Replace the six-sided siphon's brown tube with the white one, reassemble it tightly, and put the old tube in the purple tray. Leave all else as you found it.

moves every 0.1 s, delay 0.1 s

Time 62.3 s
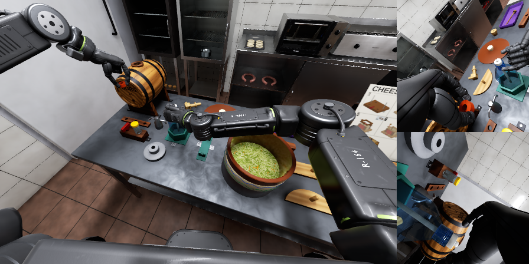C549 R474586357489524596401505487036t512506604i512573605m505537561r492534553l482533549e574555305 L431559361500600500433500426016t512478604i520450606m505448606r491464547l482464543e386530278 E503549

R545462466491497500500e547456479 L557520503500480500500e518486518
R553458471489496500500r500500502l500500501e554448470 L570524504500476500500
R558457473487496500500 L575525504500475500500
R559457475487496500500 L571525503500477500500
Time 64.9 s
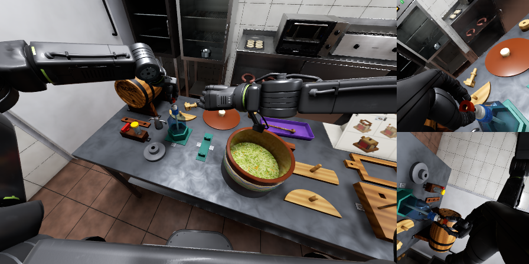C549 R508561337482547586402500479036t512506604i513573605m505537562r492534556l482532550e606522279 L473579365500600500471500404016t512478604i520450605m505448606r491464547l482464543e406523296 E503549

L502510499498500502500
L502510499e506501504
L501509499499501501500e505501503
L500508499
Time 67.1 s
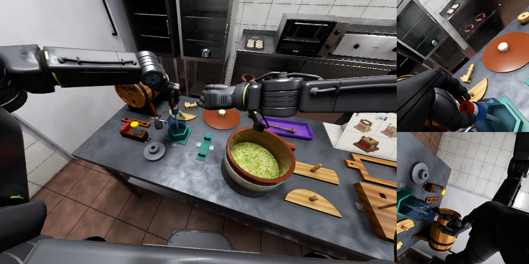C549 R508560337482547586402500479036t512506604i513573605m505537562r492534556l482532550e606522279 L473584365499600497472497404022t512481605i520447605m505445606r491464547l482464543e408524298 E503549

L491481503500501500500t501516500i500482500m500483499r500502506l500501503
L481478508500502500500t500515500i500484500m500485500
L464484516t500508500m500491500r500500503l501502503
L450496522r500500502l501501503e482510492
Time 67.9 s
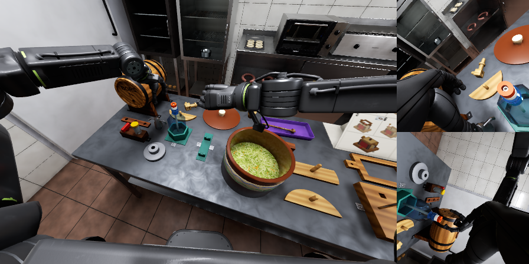C549 R508560337482547586402500479036t512506604i513573605m505537562r492534556l482532550e606522279 L456583373499600497472497404064t513500605i520423606m506423605r491466555l482467549e401528294 E503549

L470564512502497499500
L478559508502497500500
L487546504
L494532501
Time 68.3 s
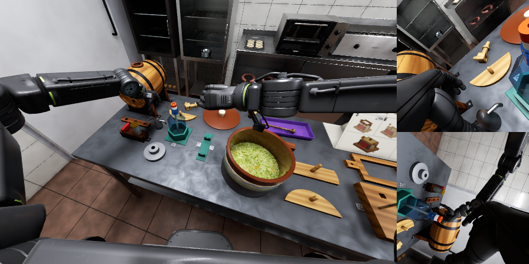C549 R508560337482547586402500479036t512506604i513573605m505537562r492534556l482532550e606522279 L445602378500600499475499403064t513500605i520423606m506423605r491466555l482467550e399537295 E503549

L498518499501500500500
hold
hold
hold
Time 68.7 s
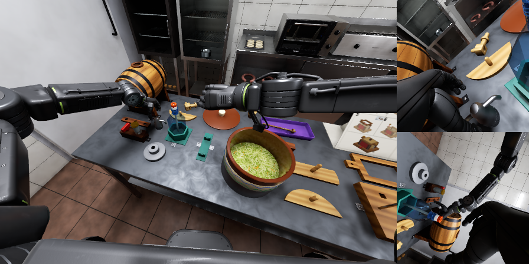C549 R508560337482547586402500479036t512506604i513573605m505537562r492534556l482532550e606522279 L443611378500600499475499403064t513500605i520423606m506423605r491466555l482467550e399541296 E503549

hold
L501502499t500499500i500502500m500503500
L501505499t500497500i500504500m500505500
L501511499m500505500
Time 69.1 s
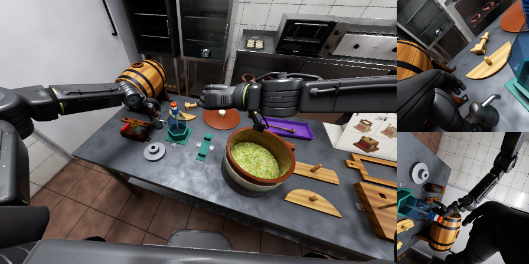C549 R508560337482547586402500479036t512506604i513573605m505537562r492534556l482532550e606522279 L443611378500600500475500403062t513499605i520424606m506424605r491466555l482467550e399541296 E503549

L500516499t500497500i500504500m500505500
L500520499t500497500i500504500m500505500
L500521499t500497500i500504500m500505500
L501518499t500497500i500504500m500505500e506506505
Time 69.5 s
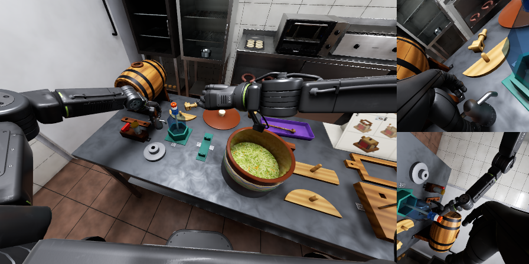C549 R508560337482547586402500479036t512506604i513573605m505537562r492534556l482532550e606522279 L443616378500600499475499403053t513495605i520429606m505431605r491466555l482467550e400544297 E503549

L501513499t500497500i500505500m500505500
L501508499t500497500i500505500m500505500
Lt500496500i500505500m500505500
Lt500496500i500506500m500505500
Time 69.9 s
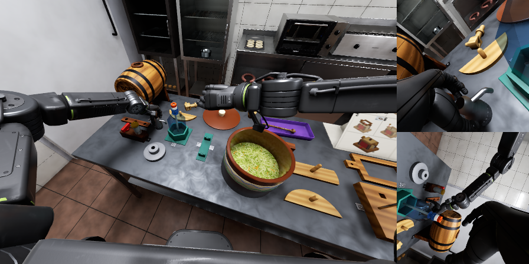C549 R508560337482547586402500479036t512506604i513573605m505537562r492534556l482532550e606522279 L443621378500600500475500403044t513492605i520435606m505437605r491466555l482467550e401545298 E503549

Lt500496500i500506500m500505500
Lt500495500i500506500m500505500
Lt500495500i500506500m500505500
Lt500495500i500506500m500505500
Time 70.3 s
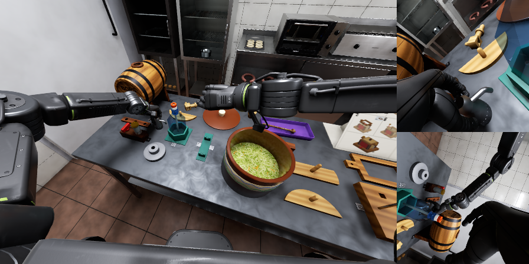C549 R508560337482547586402500479036t512506604i513573605m505537562r492534556l482532550e606522279 L443621378500600500475500403032t513487605i520442606m505443606r491466555l482467550e401546298 E503549

Lt500495500i500506500m500501500
Lt500494500i500506500
Lt500497500i500502500
Lt501490498i499505498m500506498r500500499l500500499
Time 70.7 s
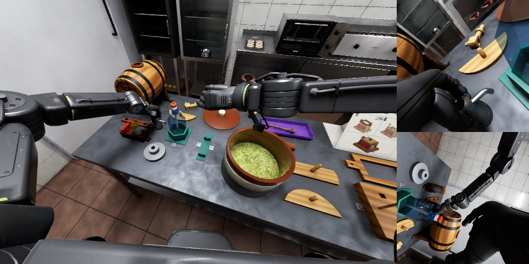C549 R508560337482547586402500479036t512506604i513573605m505537562r492534556l482532550e606522279 L443621378500600500475500403024t513482605i521447606m505445606r491466555l482467550e401546298 E503549

Lt501482495i498510496m499510496r500500497l501500498
Lt502475492i497513495m499512495
L500497499t502480494i498511496m499509496l501500498
L500490499t501484496i499509497m500507498r500500498l501500498
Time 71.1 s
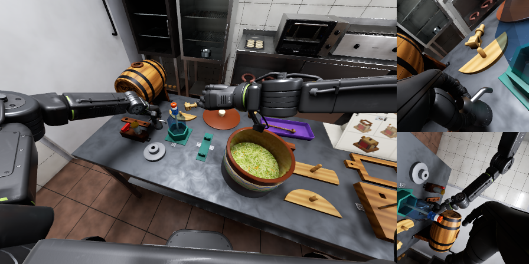C549 R508560337482547586402500479036t512506604i513573605m505537562r492534556l482532550e606522279 L443621378500600500475500403020t513480604i520448605m505447605r491466553l483467548e401546298 E503549

L501479499r500500498
L502460498m500507497r500500498l500500498
L504443497m500508497r500500498l500500498
L508431495t502482494i498510496m500509496r500500498e496470491
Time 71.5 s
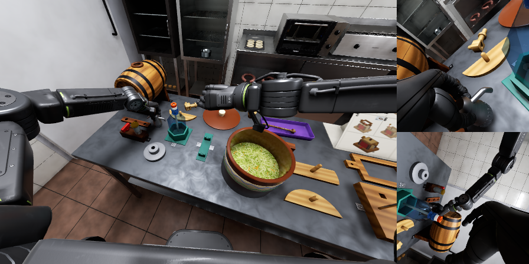C549 R508560337482547586402500479036t512506604i513573605m505537562r492534556l482532550e606522278 L444614378500600500475500403020t513480605i521448605m505447605r491466551l483467546e400544297 E503549

L513427492500499500500t502479494i497512496m500510496r500499498l500499498e499468492
L519425490t502477492i497512495m500511495r500499498e502467493
L523425488e505468494
L525426486r500499499l500499499e508468495
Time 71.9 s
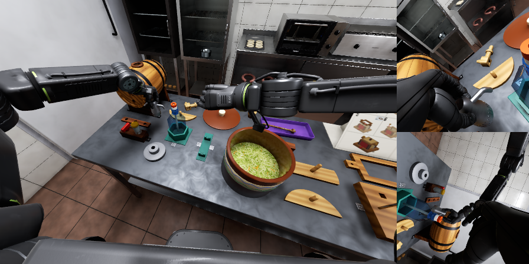C549 R508560337482547586402500479036t512506604i513573605m505537562r492534556l482532550e606522279 L447592377500600500476500403020t513480604i520448605m505447605r492465548l482466544e399534294 E503549

L527429485500499500500r500499499e511469496
L534440482e514472499
L542454478e518474502
L549472475e521478505
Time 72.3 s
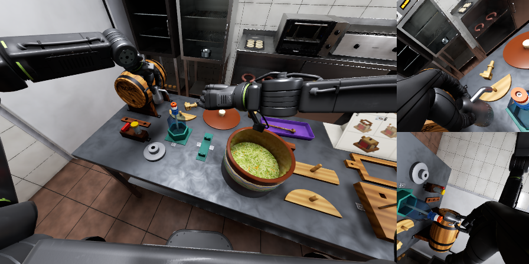C549 R508560337482547586402500479036t512506604i513573605m505537562r492534556l482532550e606522279 L457571372500600500477500403020t513480604i520448605m505447605r492465548l482466543e401524292 E503549

L549487474
L539497479
L526502486
hold
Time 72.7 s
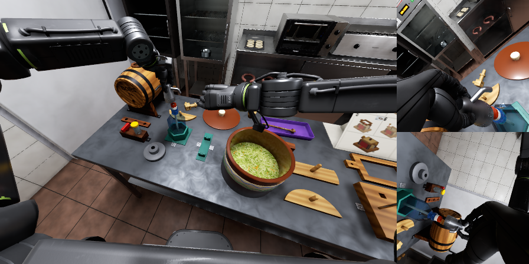C549 R508560337482547586402500479036t512506604i513573605m505537562r492534556l482532550e606522279 L470566365500600500477500403020t513480604i520448605m505447605r492465547l482466543e406518293 E503549

hold
hold
hold
hold
L501503499501500501500
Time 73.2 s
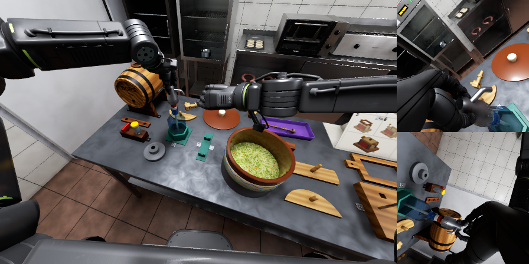C549 R508560337482547586402500479036t512506604i513573605m505537562r492534556l482532550e606522279 L473567364500600500477500403020t513480604i520448605m505447605r492465547l482466543e408518294 E503549

L501507500501500503500
L501513500502500503500
L501517500502500503500
L500520499
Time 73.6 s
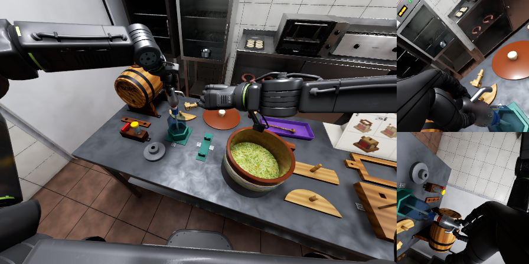C549 R508560337482547586402500479036t512506604i513573605m505537562r492534556l482532550e606522279 L473570365498600501477501403020t513480604i520448605m505447605r492465547l482466543e409518295 E503549

L500520499
L500516499
L500510499
hold
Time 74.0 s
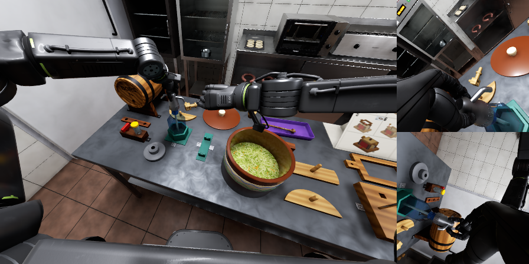C549 R508560337482547586402500479036t512506604i513573605m505537562r492534556l482532550e606522279 L473576365496600502477501403020t513480604i520448605m505447605r492465547l482466543e409520296 E503549

L500502498
hold
hold
L500500499500501501500t501482495i499509497m499508496l500499500
L500500499500502501500t500494499i500503499m500503499l500499500e502498500
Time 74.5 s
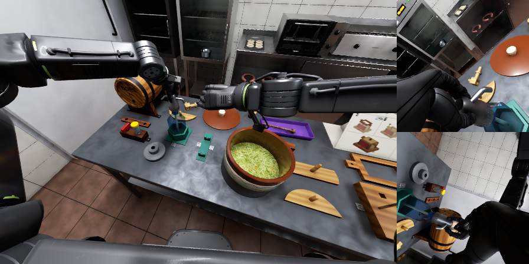C549 R508560337482547586402500479036t512506604i513573605m505537562r492534556l482532550e606522279 L473577365497600502477501403020t513480604i520448605m505447605r492465547l482466543e409521296 E503549

Lt500501500i500499500m500499500l500501500
L500500499500501500500t500501500i499499500l500501500
Lt500501500i499498500m500498500
L499499499501500499500t500502500i500498500m500498500
L498498499504500498500t500505500i500493500m500493500r500500501l501500501
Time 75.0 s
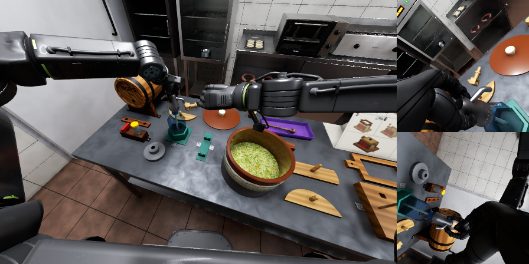C549 R508560337482547586402500479036t512506604i513573605m505537562r492534556l482532550e606522279 L473577365496600502476501403024t513483604i520446605m505445605r492465547l481466543e409520296 E503549

L496497500508500496500t500509500i500488500m500488500r500501504l500500503
L495497501512499495500t500512500i500484500m500484500r500501503l500501503
L493496502515499493500t500515500i500482500m500483500r500501506l500501505
L492496505515499493500t500514500i500482500m500482500r500501504
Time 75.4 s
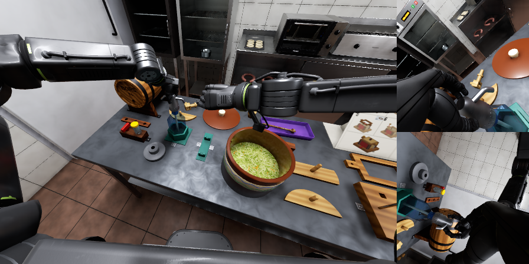C549 R508560337482547586402500479036t512506604i513573605m505537562r492534556l482532550e606522279 L472576366499600509476508403045t513491604i520434605m505433605r492465550l481466545e406521295 E503549

L490496508513499494500t500515499i500483499m500482500r500500504l501500503
L490498511m500488500
L490499513505500498500r500500501
L493499510l500500501
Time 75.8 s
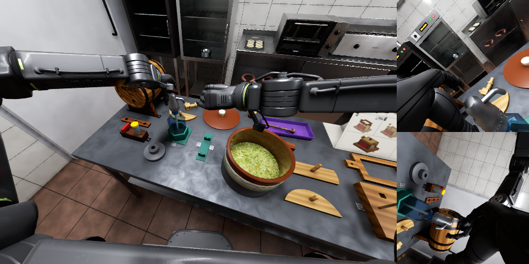C549 R508560337482547586402500479036t512506604i513573605m505537562r492534556l482532550e606522279 L470575368505597523478524405081t512509604i520412605m505412606r492466555l482467549e401524293 E503549

hold
hold
hold
hold
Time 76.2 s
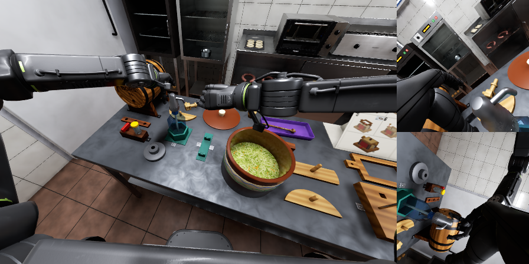C549 R508560337482547586402500479036t512506604i513573605m505537562r492534556l482532550e606522279 L468575371506597525478526406081t512510603i520411604m505410606r492466556l482467550e401525292 E503549

L498499509500501500500e506497504
L498499520500502500500
L504499529500503500500
L513500532500504500500
L525500527500505500500
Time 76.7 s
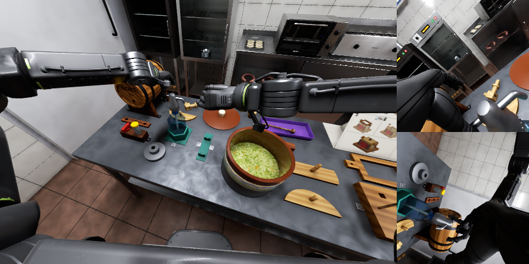C548 R508560337482547586402500479036t512506604i513573605m505537562r492534556l482532550e606522279 L468575376506597524476525406081t513512603i520411604m505410606r492466556l482467550e403525294 E503549

L535500518501505500500
L539500503501505500500t501498501e527499515
L539500489501505500500t501497501e520496509
L531500475501505500500t502497501e508495502
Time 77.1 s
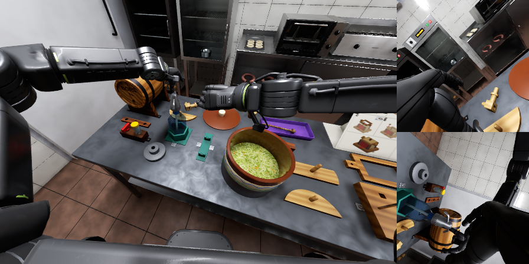C549 R508560337482547586402500479036t512506604i513573605m505537562r492534556l482532550e606522279 L476576383507597524471525408081t511512603i520411604m505410605r492466556l482467550e412525300 E503549

L521500465500505500500e497495496
L505500461500505500500e485496490
L491499462500505500500t503501500
L478500470500505500500
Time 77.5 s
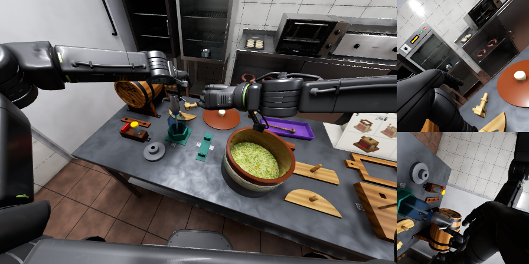C549 R508560337482547586402500479036t512506604i513573605m505537562r492534556l482532550e606522278 L484576374509597524466525409081t512508604i520411604m505410605r492466556l482467550e412523299 E503549

L469500480500505499500t502503499
L465500496500505499500
L466500509500505500500t500504499
L474500523500505500500t498504499
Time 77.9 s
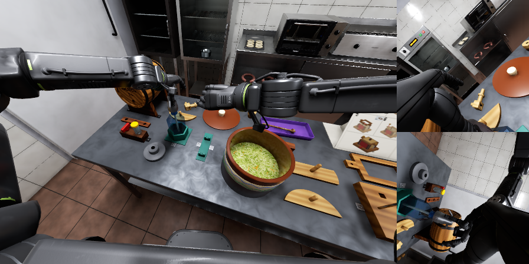C549 R508560337482547586402500479036t512506604i513573605m505537562r492534556l482532550e606522279 L476576368510597524462526411081t516508604i520411604m505410605r492466556l482467550e402524293 E503549

L485500532500505500500t497503499e508501507
L500501535500505500500t496500499
L514500534500505500500
L527500525500505500500t496497500
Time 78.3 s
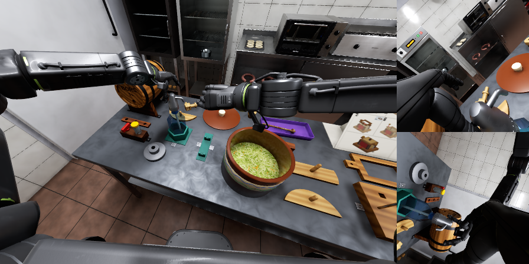C548 R508560337482547586402500479036t512506604i513573605m505537562r492534556l482532550e606522279 L471576376512597522457525413081t515514602i520411604m505410605r492466556l482467550e403525294 E503549

L536500513501505500500t497496501
L539500497501505500500t499495502
L537499483501505500500e517494507
L528499470500504500500t502496502
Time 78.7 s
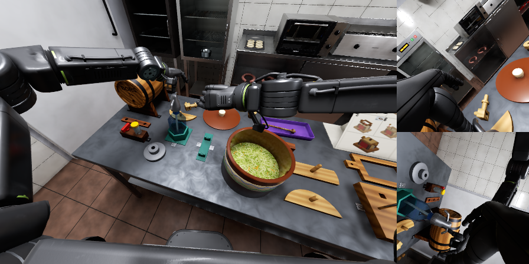C549 R508560337482547586402500479036t512506604i513573605m505537562r492534556l482532550e606522279 L480577382513597522452525416081t510512602i520411604m505410605r492466556l482467550e411526300 E503549

L516499463500504500500
L500500461500505500500t503499501
L486500464500505500500
L473500473500505500500t503502500
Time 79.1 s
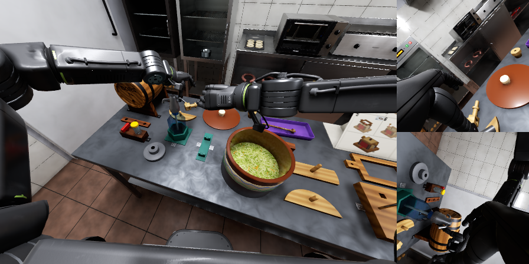C549 R507560337482547586402500479036t512506604i513573605m505537562r492534556l482532550e606522278 L486576372514597521448525419081t511507604i520411604m505410605r492466556l482467550e410524298 E503549

L466500485500505500500e472503481
L465500500500505499500t502504499e479505486
L468501514500505499500t500504499
L478501526500505500500t499504498
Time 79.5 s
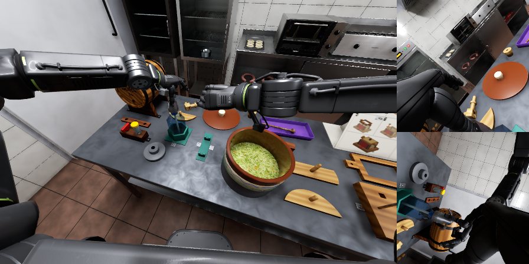C548 R508560337482547586402500479036t512506604i513573605m505537562r492534556l482532550e606522279 L478577367515597521443526422081t515508604i520411604m505410605r492466556l482467550e401525292 E503549

L490501534500505500500
L506500535500505500500t497503499
L519500531500505500500t496501500
L531500520t496500500
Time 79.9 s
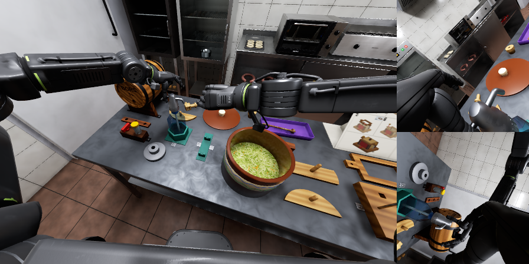C548 R508560337482547586402500479036t512506604i513573605m505537562r492534556l482532550e606522279 L473577376516597519439525425081t515513602i520411604m505410605r492466556l482467550e402528295 E503549

L537500508501503500500t497497501e529497517
L538500492t498496501
L533500479t500496502
L522500467t502496502
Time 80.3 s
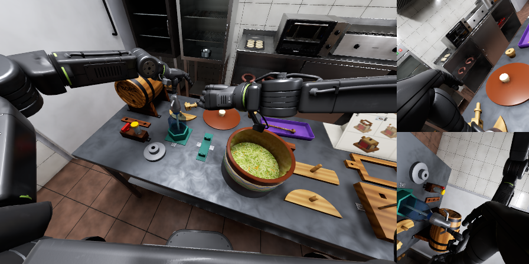C549 R508560337482547586402500479036t512506604i513573605m505537562r492534556l482532550e606522279 L483577380517597519436525427081t510514602i520411604m505410605r492466556l482467550e411529301 E503549

L509500462t502496501
L493499462t504498501
L479500467
L469500478t504501500e468509481
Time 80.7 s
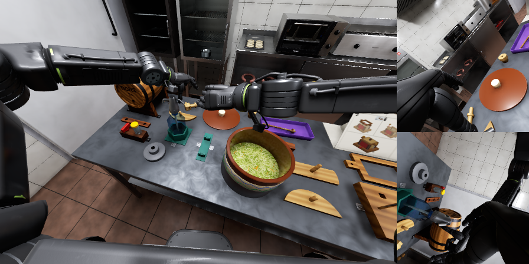C549 R507560337482547586402500479036t512506604i513573605m505537562r492534556l482532550e606522279 L487577370517597520436526427081t510508604i520411604m505410605r492466556l482467550e409523298 E503549

L464500490
L467500502t501504499
L474501510t500504499
L484501510t499504498
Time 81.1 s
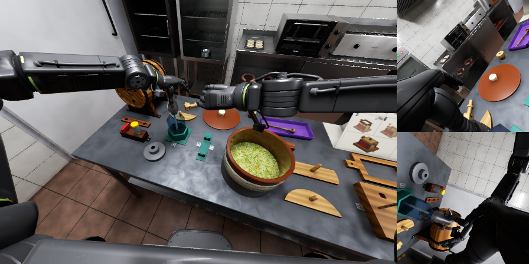C549 R508560337482547586402500479036t512506604i513573605m505537562r492534556l482532550e606522279 L478577366517597520436526427081t516508604i520411604m505410605r492466556l482467550e400525292 E503549

L491500506t498503499
Lt497502499
Lt497501499
L500499499t496500500
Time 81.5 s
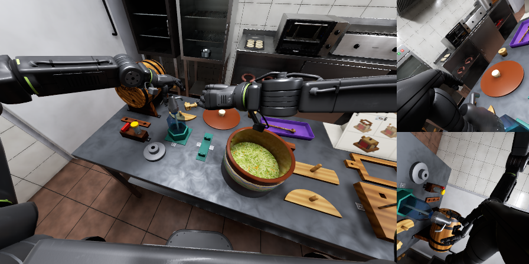C549 R508560337482547586402500479036t512506604i513573605m505537562r492534556l482532550e606522279 L473577368517597519436526427081t515512603i520411604m505410605r492466556l482467550e398527292 E503549

hold
Lt497499500
hold
Lt497498500
